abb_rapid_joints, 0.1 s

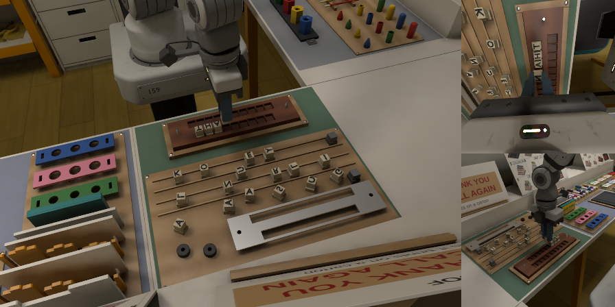R joints -15 10 135 0 35 105, 400 90 866, 0 0 -100, -100 0 0, 14. Torso joints 415. Camera 921 -12 1349, -64 13 -75, 27 96 -6
MoveAbsJ [-14.8,10.4,134.8,-0.2,34.8,105.0], vmax, fine, tool0;
g_MoveTo 13.7;
Set_torso [415.0];

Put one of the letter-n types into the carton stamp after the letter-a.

MoveAbsJ [-15.1,10.9,135.3,-0.2,33.8,105.3], vmax, fine, tool0;
g_MoveTo 0.0;
